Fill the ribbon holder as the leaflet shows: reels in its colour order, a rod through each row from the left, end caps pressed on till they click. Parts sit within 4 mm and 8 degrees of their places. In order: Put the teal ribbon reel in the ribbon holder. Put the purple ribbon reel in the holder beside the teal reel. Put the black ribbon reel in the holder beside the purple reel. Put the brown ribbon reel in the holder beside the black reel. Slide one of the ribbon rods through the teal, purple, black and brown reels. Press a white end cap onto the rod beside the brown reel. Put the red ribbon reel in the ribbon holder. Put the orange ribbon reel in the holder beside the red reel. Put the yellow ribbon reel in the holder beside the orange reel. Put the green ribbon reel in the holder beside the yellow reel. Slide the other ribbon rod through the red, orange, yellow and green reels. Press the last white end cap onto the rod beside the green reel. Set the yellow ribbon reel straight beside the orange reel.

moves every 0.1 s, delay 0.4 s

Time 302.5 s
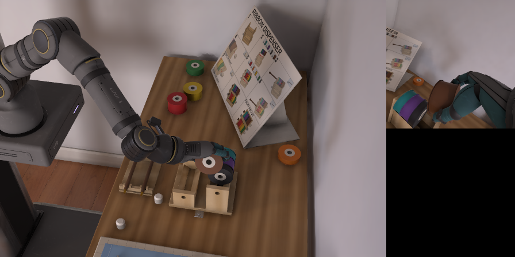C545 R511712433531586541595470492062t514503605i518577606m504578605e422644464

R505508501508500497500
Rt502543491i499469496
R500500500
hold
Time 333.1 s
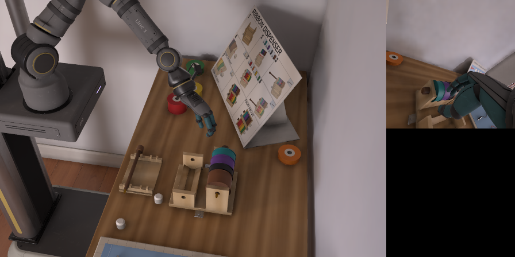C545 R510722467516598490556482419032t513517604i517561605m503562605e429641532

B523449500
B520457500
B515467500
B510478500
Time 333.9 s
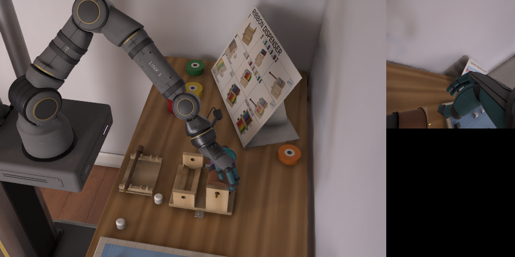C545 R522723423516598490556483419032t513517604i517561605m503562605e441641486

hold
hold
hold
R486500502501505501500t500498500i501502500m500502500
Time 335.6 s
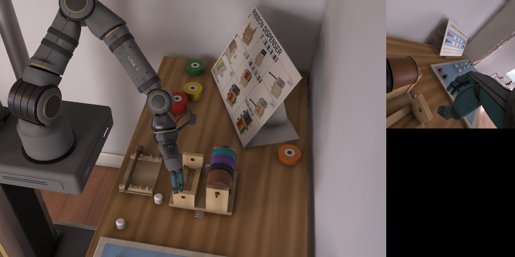C545 R489733431506600494513494401036t513515604i518563605m503564605e429644500

R491515506
R497506502
hold
hold
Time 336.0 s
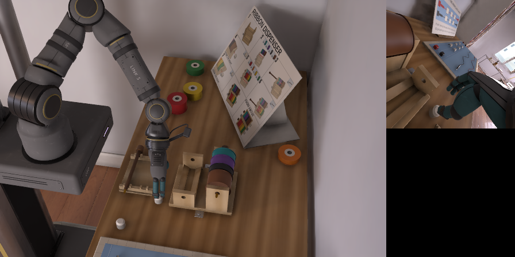C545 R478748438501600498489499401036t513515604i518563605m503564605e432651504

R500500499
R500501499
R500510498500501500500
R501518497
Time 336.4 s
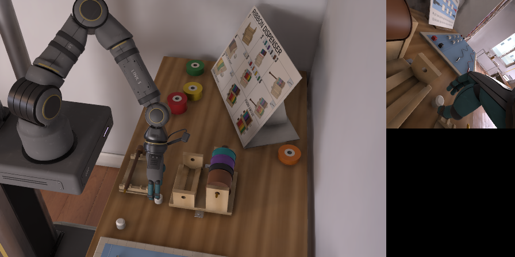C545 R476752440500600500483500401036t513515604i518563605m503564605e433653504

R501523497
R500521498
R500514498
R500506499
hold
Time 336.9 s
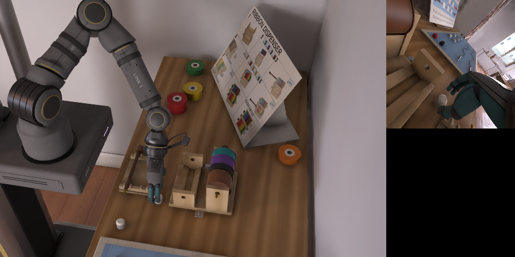C545 R476756439500600500483500402036t513515604i518563605m503564605e435655504

hold
hold
Rt500503500i500498500m500497500
Rt500509500i500492500m500492500
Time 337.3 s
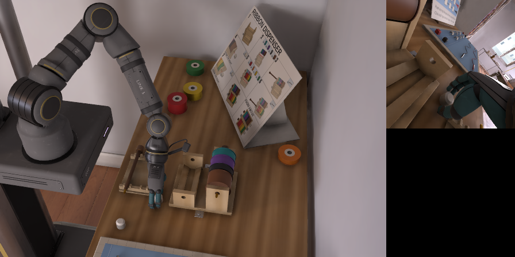C545 R476761439500600500483500402036t513515604i518563605m503564605e438659504

Rt500504500i499497500m500498500
Rt501517496i499490498m500495499
Rt500502500i500498500m500496500
Rt500499501i500500501
Ri500501501m500501501
Rt502517494i500490497m500497498
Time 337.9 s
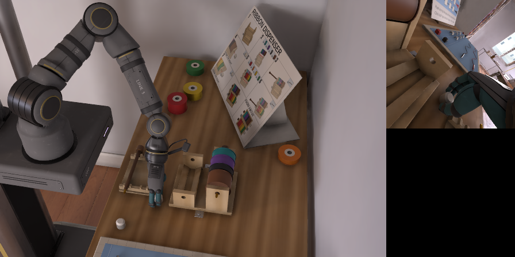C545 R476761439500600500483500402025t513521604i518558605m503559605e438659504

Rt503531487i499480493m500490496
Rt502522492i499485495m500491497
R500497498i499485495
R501485495502499499500t502524490i500482494m501490497
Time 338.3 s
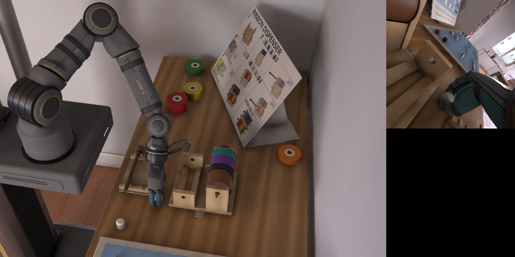C545 R476761439500600500483500402022t513523605i518557606m503557605e438659504

R502472489504498497500t503526488i500482493m501490496
R503467478509495494500t502525489m501491496
R504470467513493491500t502523490i498485494
R504475461516492490500t502522491i498486495m501492497
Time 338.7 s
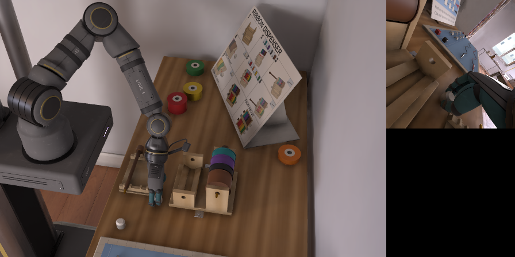C545 R476760439500600500483500402016t513527604i518555605m503555605e438659504

R505478460516492489500t502521491
R507480464516492489500t502521492i498487495
R509482469516492488500t502520492
R511485474516492488500m500493497
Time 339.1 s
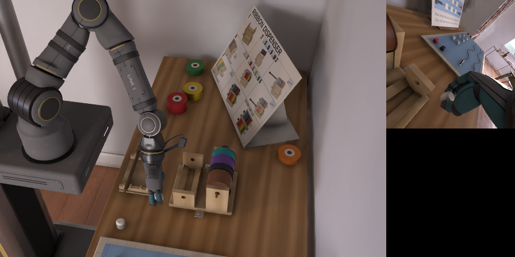C545 R477749431508599513490514401015t513527604i519554605m503555605e437645494

R513487478516492488500t503522491i499485495m500492497
R515490484516492488500t503524490i499484494m500491496
R517494490516492488500
R519497495517491488500
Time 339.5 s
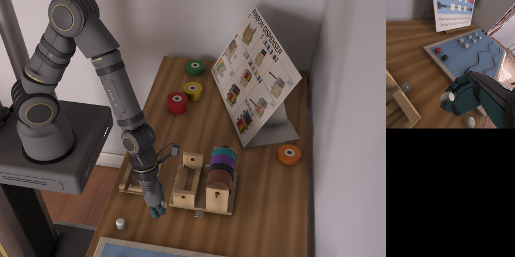C545 R480742419519592535503535406016t513526604i518555605m504555605e435630465

R520499497517491488500
R521500499518492488500t502525489i500483494
R521501499518492488500
R521502500518492488500
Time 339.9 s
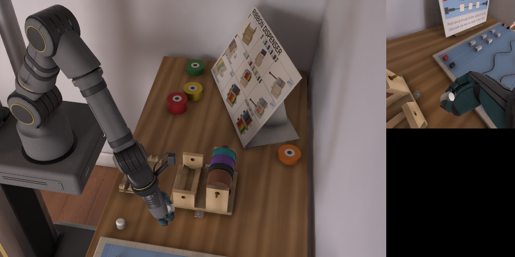C545 R486739414527580554519551416016t513527604i517555605m503555605e429627444

R521502500517492488500
R521502500517492488500
R521501500517492488500
R521501500518491488500t502524490i499484494
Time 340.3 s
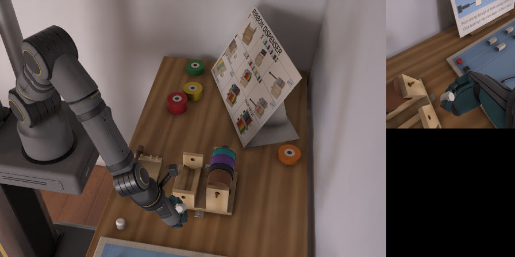C545 R494738414530562572536563431015t513527604i518555605m503555605e429632432

R521501500517492488500
R521502500517492488500
R521502500517492488500
R521501500517492489500
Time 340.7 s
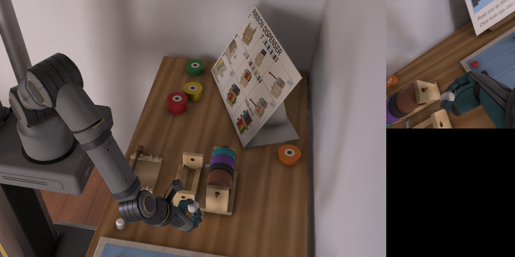C545 R502737415529541586552569450015t513527604i518555605m503555605e433641421

R520502500516492489500
R515509503512494491500
R510517505508497494500
R505514504
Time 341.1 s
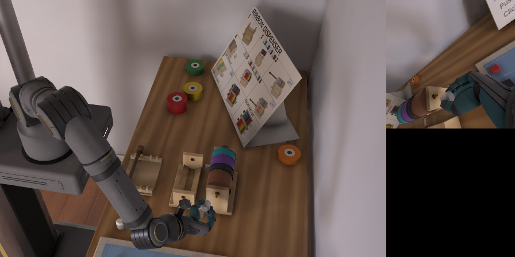C545 R509737415523517596567568472016t513527604i517555605m503555605e436654411

R503507502501500499500t501523490
hold
hold
hold
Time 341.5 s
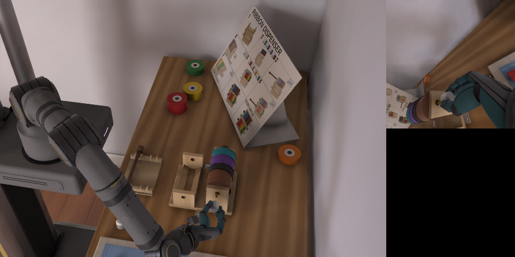C545 R514740416517500599575564487016t513527604i517555605m503555605e440669407

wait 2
R500499507500501500500
R500498513500502501500
R501498515
R501498511499501500500
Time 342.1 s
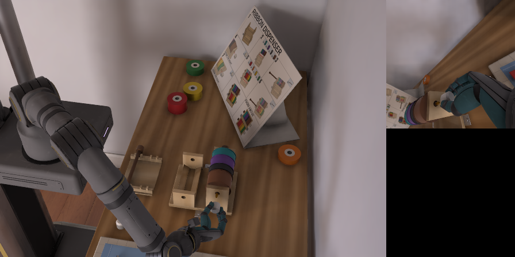C545 R515741416517500599576564487016t513527604i517555605m503555605e440671406

R501499507
R501499504
R501500502
R502500501
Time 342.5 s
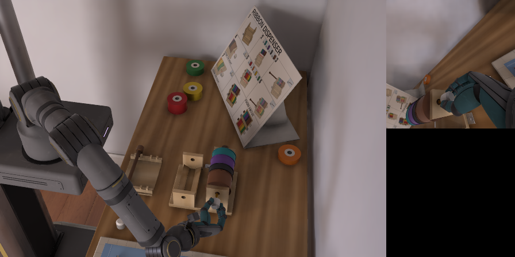C545 R515741420519500598575565485016t513527604i517555605m503555605e440668407

R500500501
R499500501
R499500501
R501499500
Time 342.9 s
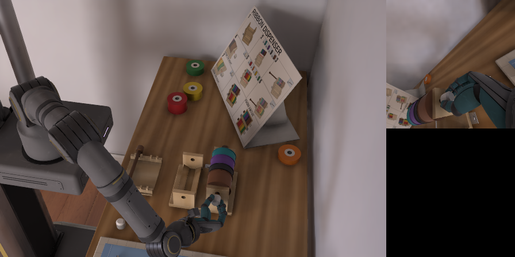C545 R515741422519501598575564485016t513527604i517555605m503555605e440667407

R501499501
R499500501
R500500501t500524490
R501500500
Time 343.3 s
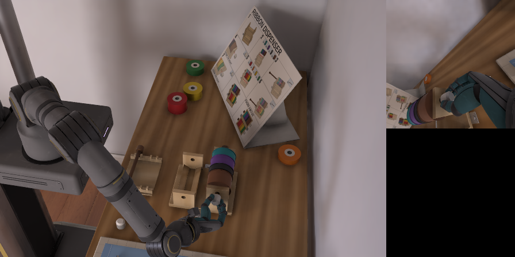C545 R515741422519501598575564485016t513527604i517555605m503555605e440667407

R501499500
R499500501
hold
R500500501
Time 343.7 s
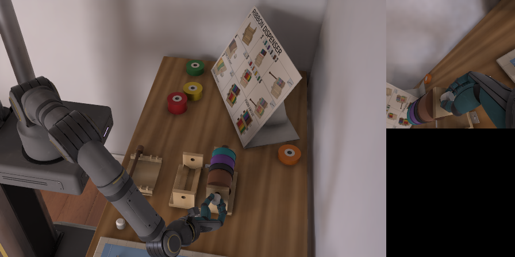C545 R515741422519501598575564485016t512527604i517555605m503555605e440667408

R501499502
R501499503
R501500503
R501500503t504523490m501490496
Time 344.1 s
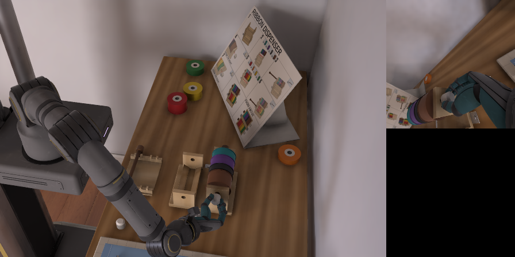C545 R515741423519501598575564485016t511527604i517555605m503555605e440667408

hold
hold
hold
R498499500
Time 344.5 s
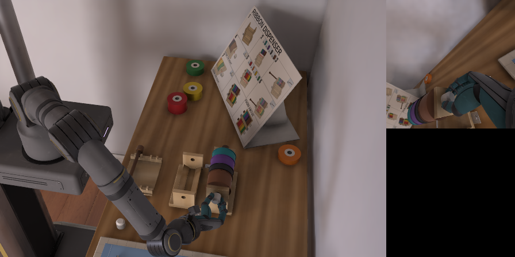C545 R515741423519501598575564485016t510527604i517555605m503556605e440667408

R497497501
R494495501t504524490i500483494
R493494502
R493495502
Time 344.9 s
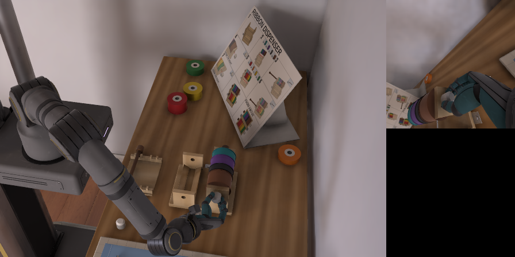C545 R516741424519501598575564485016t511527604i517555605m503555605e441666408

Rt502521491i499480492m501487495
Rt502518492m501485495
R496496502t502516493
hold
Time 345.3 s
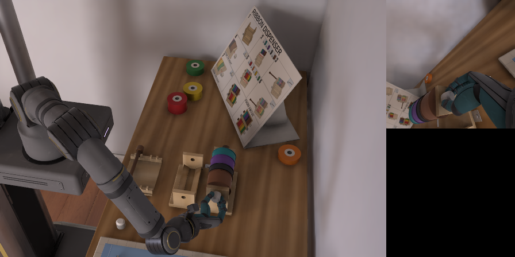C545 R515740424520501598575564484015t512529603i518557605m503557605e440665408

R496496502501499502500
R497495501503499513500t503517493m501484494
R499494501505499525500t503518492i496478492
R500494502507500533500t504522489i496480493m501487495
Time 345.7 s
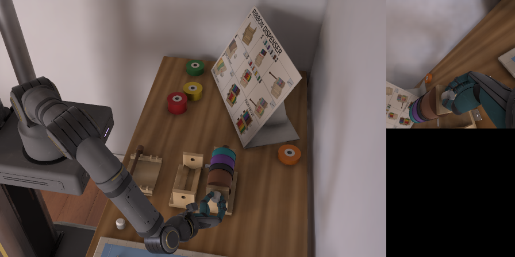C545 R514740424520502598575564484015t512531603i520557605m503559606e439664408

R500494502507500535500
R501494502507500535500i499478492m501486495
R502494502506499532500t504523488i499475491m501485495
R500495502503499511500t504524487i499473490m501483494
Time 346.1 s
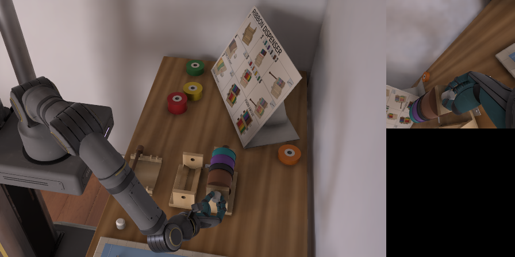C545 R515739424520502598565575486015t512531603i519558605m503559606e441662410

R497495503499499487500t504525486i500473489
R495496503496499469500t503525486i502472489e485490490
R494496504494500464500
R494497504494500463500t500525486i504469488
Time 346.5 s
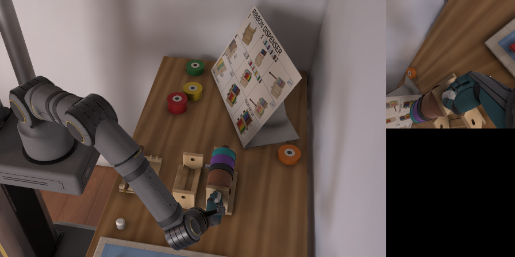C545 R516739424519503598527596492015t512532602i517560606m502560606e448663416

R494498504495500468500t499526485i505468487
R496497503499499489500m503484494
R499495503503499513500t498525486i501469487m503484494
R501494503506499529500t498524487i500471488m503484494
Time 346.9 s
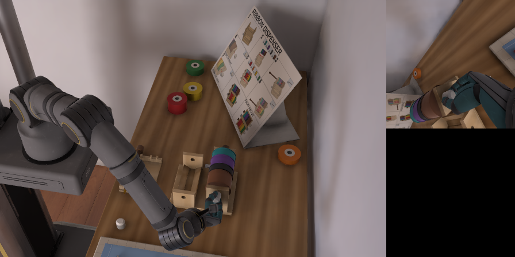C545 R515739424519502598550586488014t515533602i512561605m501558605e445661414

R502494503507499535500t499522488i499472489m502484494
R502495503507499536500t500521490i500474491
R502495503507500534500i497477492
R501496503505500524500t504520491i494489496m502480493
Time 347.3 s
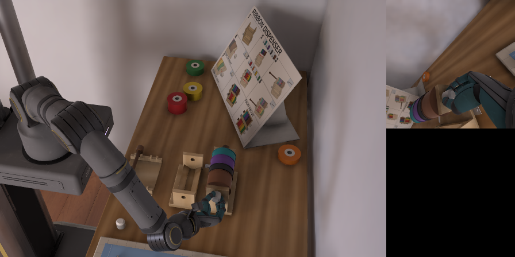C545 R515739425520502598565575486014t514533602i517560606m501559606e442662411

Rt506517493i496489496m502481494
Rt507514494i497490496m503481494
Rt507512495i497491497m502482494
Rt506510497i497492498m502482495
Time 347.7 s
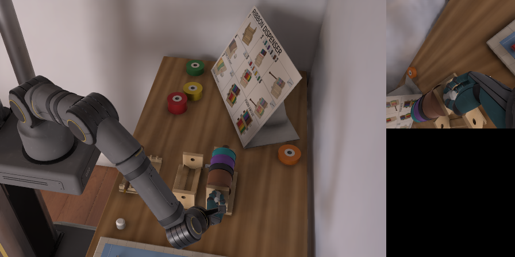C545 R516739425519502598527596492011t506534601i521551604m501563607e448663417

R496497504501499498500i498493498
R495497504499499488500i498491497m502481493
R494498505496499476500t503508497i497491497m502484495
R493498505495499467500t502506498i497493498
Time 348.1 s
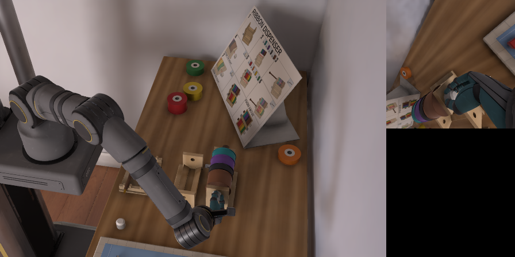C545 R517738425519503598517598494011t508534602i520552604m502564607e450664418

R493499505494499464500t501506498m503486496
R492500505494499464500m503485495
R493500505495500469500t500507497i497491497m502485496
R495499505499499490500
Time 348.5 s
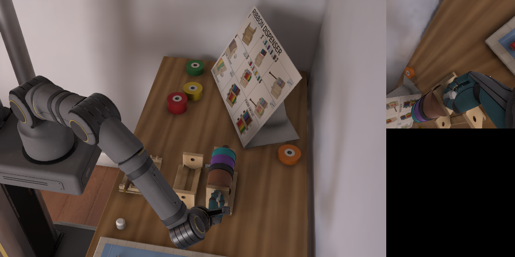C545 R516739425519502598530595492012t511533603i520554605m501562606e448662417

R498498505503499514500i497489497
R500497505506499530500t500509496i497487495m503482494
R500497505507499535500t500511495i497486495
R500497504507499536500m503481494
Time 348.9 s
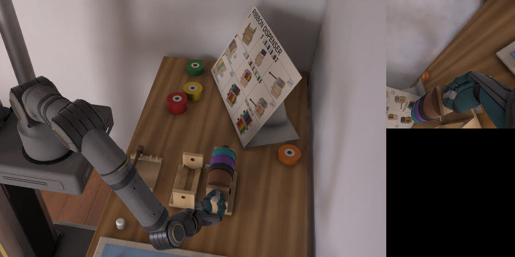C545 R515739425520501598568572485013t512533603i520555606m502562606e441662410

R500497505507499535500t503514494i497486495m502479493
R499497505505499525500t504516493i497485495m501478492
Rt505517493
Rt505516493i497487495
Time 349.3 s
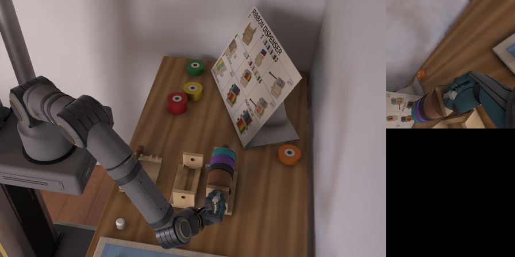C545 R516738425520502598548587489012t510534602i520554605m502563606e445661414

Rt506517492i497486494m502482495
Rt505515494i498487495m503483496
R496497505t504510496i498491497m502487497
R496501503t501503499i499497499m500495499
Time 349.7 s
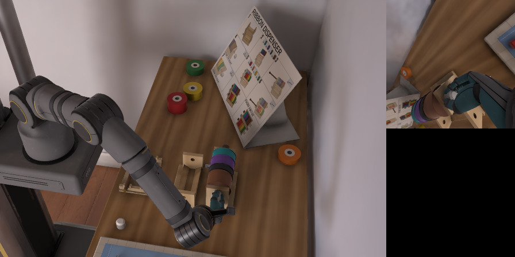C545 R517739425519503598517598494011t510534602i520552605m501563606e450664418

R497505501t499499500i499500500m499500500
R497506499t499499500i499501500m499501500
R498506499t499499500i499502500m500502500
R498504499t499499500i499502500m500503500
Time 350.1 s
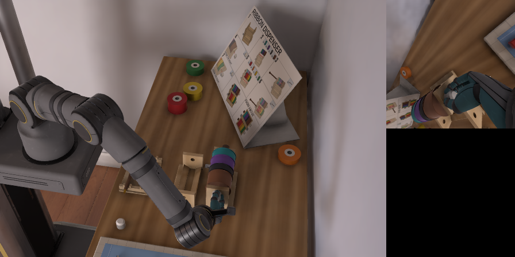C545 R517739425519503598517598494011t511534602i520553605m502563607e450664418

Rt499493500i499506500m500505499
Rt499487500i499509500m501505499
Rt500485500i498509499m502501499
Rt501490501i499504500m502497500
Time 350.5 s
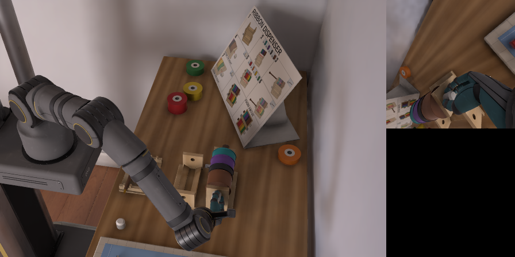C545 R517740425518502598517598495017t511530603i520555605m501564607e450666417

R499500498t502496501m501495500
R495499488499500500500t501500501
R490497479497499501500t501501500i500499500
R479492484492496504500
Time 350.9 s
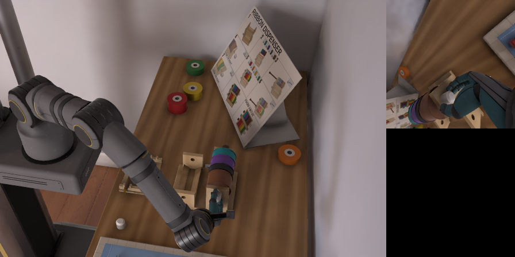C545 R516741425518502598517598495035t511518604i519563605m502569606e450667417

R470488498486493507500
R463485509482492509500
R462484513481491510500
R462485514481491510500
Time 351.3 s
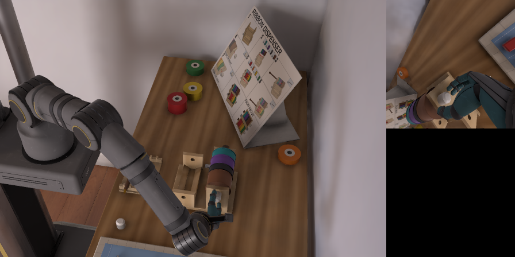C545 R514741421518503598516598494037t512515605i518564605m503564606e450667416

R464486515481490510500
R467487517481490510500
R470489521481490510500
R475491525481490510500
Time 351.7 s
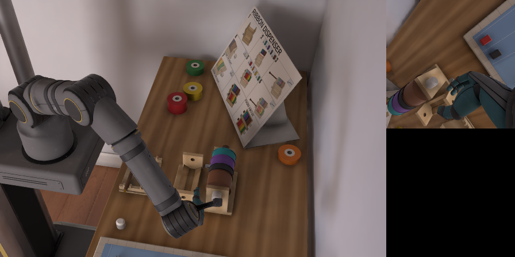C545 R502737422508524597508597475037t513515604i518564605m503564606e446652423

R479493530482490510500
R483495534482490510500
R487498538481490510500
R492500541481491510500
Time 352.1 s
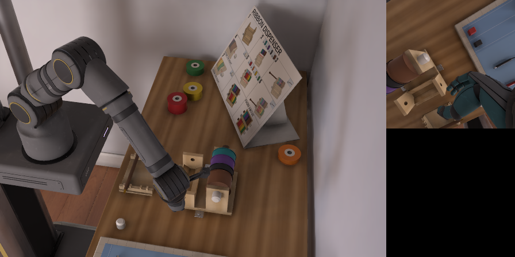C545 R489733427493547588501588453037t513515604i518564605m503564606e441638435

R496502545481491510500
R499504548481491510500
R501506550481490510500
R503506551482491509500
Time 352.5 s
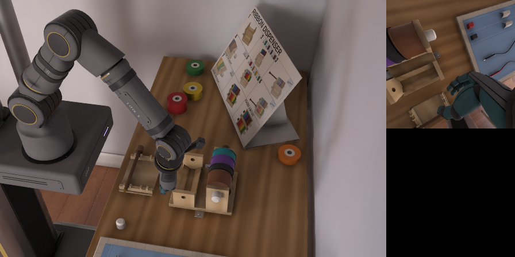C545 R481732439477564573498575434037t513515604i518564605m503564606e437631448

R503506550482491509500
R502505543485493507500
R501505533488494506500
R501503519
